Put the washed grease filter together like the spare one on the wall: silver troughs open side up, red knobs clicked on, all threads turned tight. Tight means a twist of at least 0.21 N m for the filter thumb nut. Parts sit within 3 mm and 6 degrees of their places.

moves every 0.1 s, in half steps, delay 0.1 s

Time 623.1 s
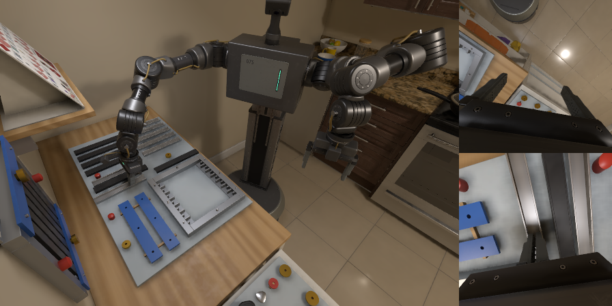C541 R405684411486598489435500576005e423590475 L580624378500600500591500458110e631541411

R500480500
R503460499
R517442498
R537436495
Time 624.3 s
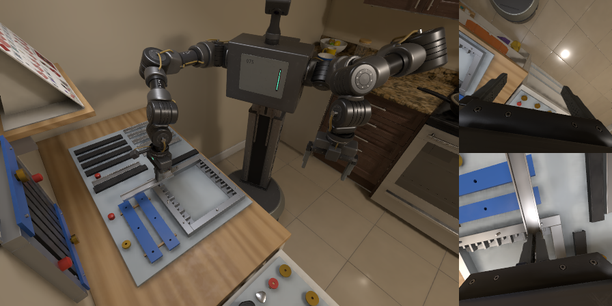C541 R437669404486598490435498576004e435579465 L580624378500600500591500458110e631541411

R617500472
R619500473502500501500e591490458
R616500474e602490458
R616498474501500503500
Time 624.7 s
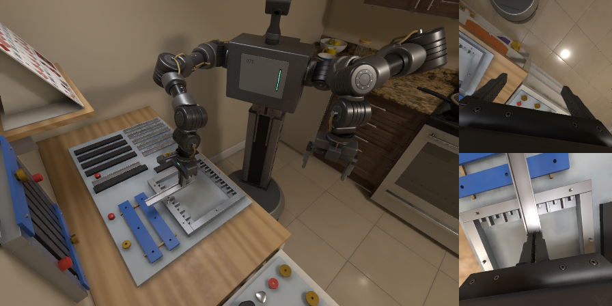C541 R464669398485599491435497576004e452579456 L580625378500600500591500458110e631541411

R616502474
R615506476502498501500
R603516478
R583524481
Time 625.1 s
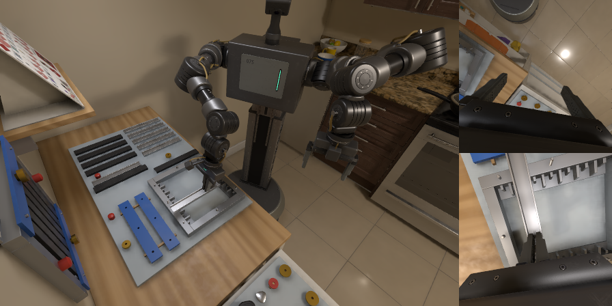C541 R485669393484598492436496576004e473581449 L580624378500600500591500458110e631541411

R552532487
R525534495
R505522498
R500508500
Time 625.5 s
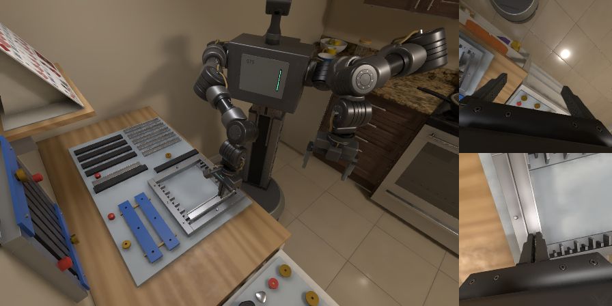C541 R500675390484598493435495576004e487587448 L580625378500600500591500458110e631541411

hold
hold
hold
hold
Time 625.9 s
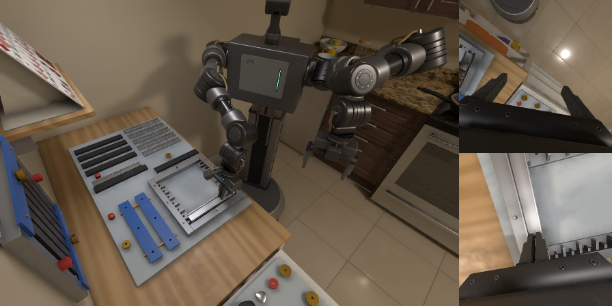C541 R500677390484598493435495576004e487588447 L580624378500600500591500458110e631541411

R496506498499500502500
R496510498
R499510497
R502508496
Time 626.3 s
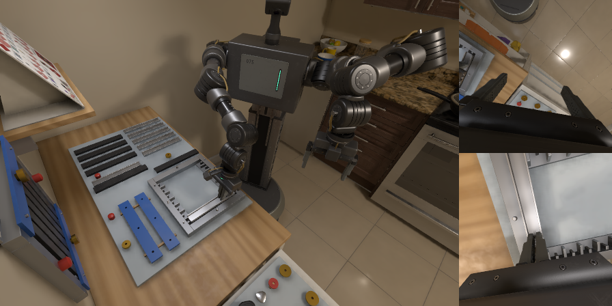C541 R500678390483598492435495576004e488589447 L580624378500600500591500458110e631541411

R503510499
R503514499496500498500
R500518500495500497500
R500520500494500494500
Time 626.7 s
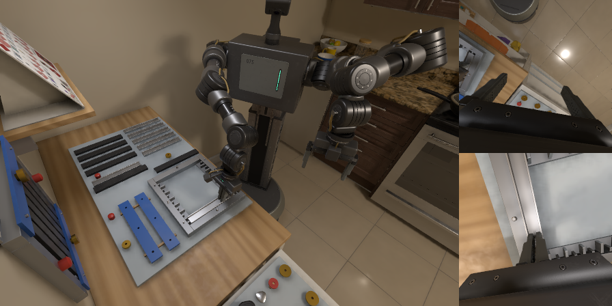C541 R500679390483598492435495576004e488591447 L580624378500600500591500458110e631541411

R500516500
R500510500497500496500
R500504500498500499500
hold
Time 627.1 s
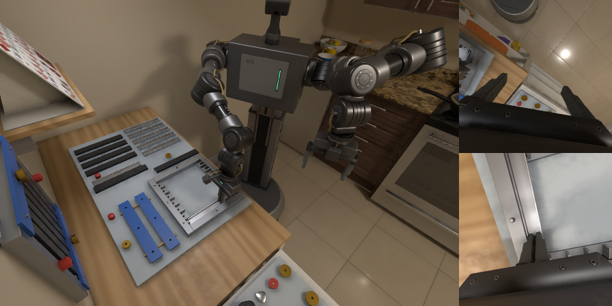C541 R500683390486598489435499576004e484592448 L580625378500600500591500458110e631541411

hold
hold
R500500500500500500495
hold
hold
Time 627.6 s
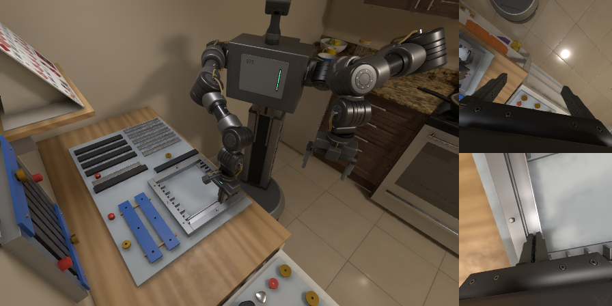C541 R500683390486598489435500576004e483592448 L580624378500600500591500458110e631541411

hold
R499490502
R499474502
R492458502
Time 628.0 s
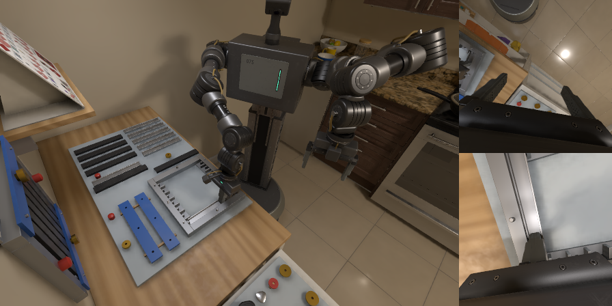C541 R500682390486598489435500576000e483592448 L580625378500600500591500458110e631541411

R477452508
R454456518501500498500
R427466529502502496500
R407478538505502496500
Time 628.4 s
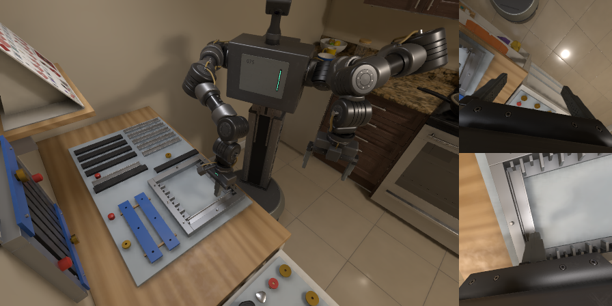C541 R494673392487598489435500576000e476585448 L580625378500600500591500458110e631541411

R396490541505500496500e394476531
R395498543
R397500544504500497500
R397498544505500496500
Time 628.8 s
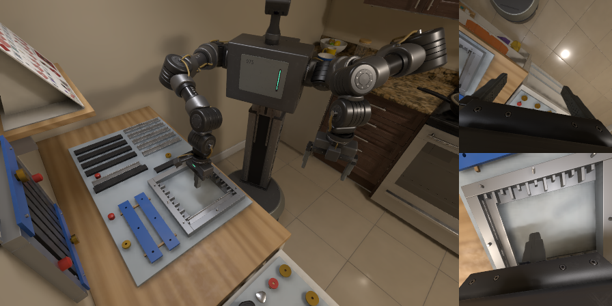C541 R473671400489599491435500576000e455580454 L580624378500600500591500458110e631541411

R396500541505500496500
R396500541505500496500
R396500541505500496500
R396500541e434490551
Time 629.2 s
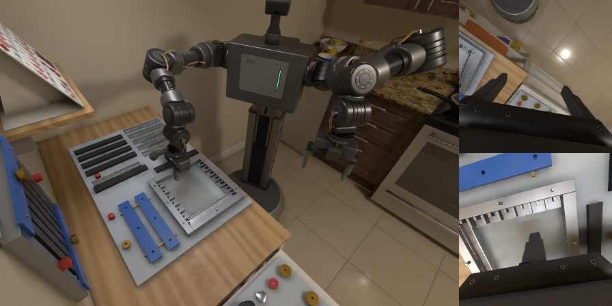C541 R455671408492599494435500576000e438579463 L580624378500600500591500458110e631541411

R398500542502502496500
R397498544503502495500
R395498543505500496500
R395500543504500497500
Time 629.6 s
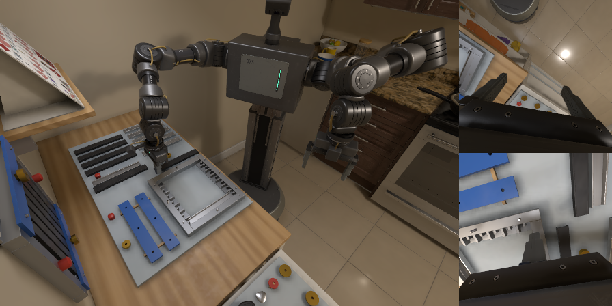C541 R431671417496600496436500576000e425578474 L580624378500600500591500458110e631541411

R396500541504500497500
R398502542504500497500
R398504542503500495500
R407510538
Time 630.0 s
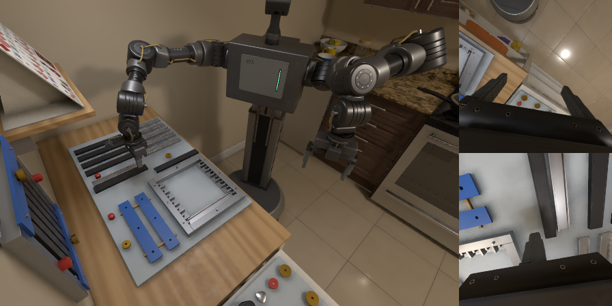C541 R410671426498600498435500576000e416578483 L580624378500600500591500458110e631541411

R417518532504500497500
R441528525503500499500
R468532512
R488526505
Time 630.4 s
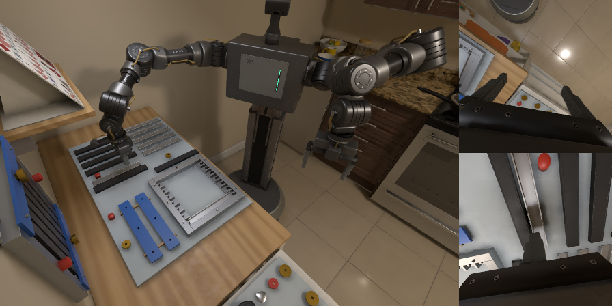C541 R395676432500600500435500576000e413582486 L580624378500600500591500458110e631541411

hold
R500502500
hold
hold
R500510500
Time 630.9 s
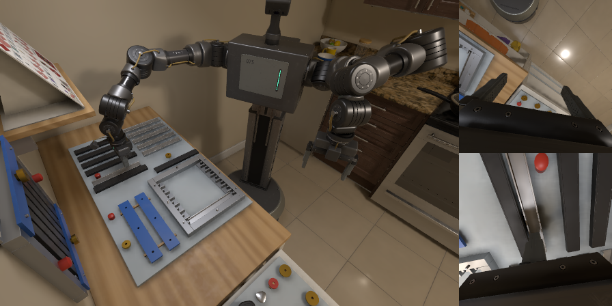C541 R394678432500600500435500576000e413584486 L580624378500600500591500458110e631541411

R500522500
R500528500
R500526500
R500518500
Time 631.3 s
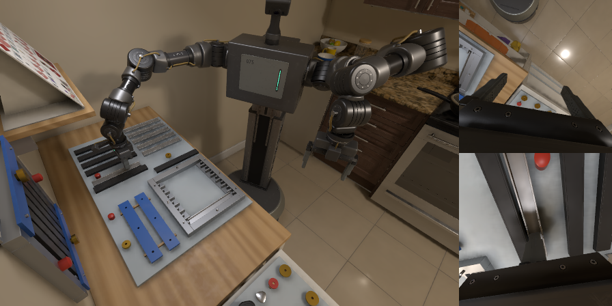C541 R394682432500600500435500576000e413587486 L580624378500600500591500458110e631541411

R502510501500500500510
R500504500500500500509
hold
R500500500
